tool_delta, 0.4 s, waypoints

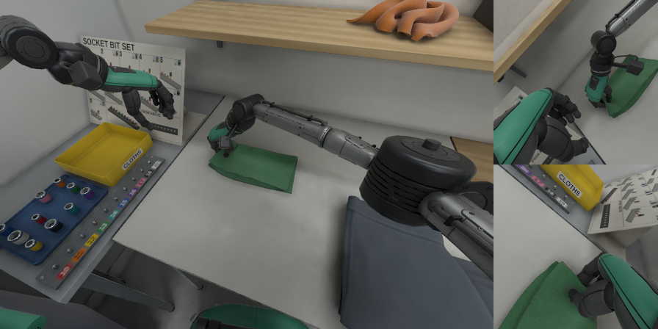R -79 470 447, 10 99 5, -90 7 43, 0, tips 16 45 121, 16 60 125, 4 59 125, -13 53 122, -28 55 109. L -208 277 378, 5 100 6, -64 7 -76, 33, tips 15 -23 125, 21 -71 125, 4 -71 125, -12 -72 122, -27 -74 109. Base. Head 8 42. Camera 1286, -1 76 65, 100 2 0

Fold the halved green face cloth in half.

R497495493496501499500t504528485i504477491m501489495r500500500l500499500 L500499501500500500499t500500500m500501500l500500500 B500500500 E499500
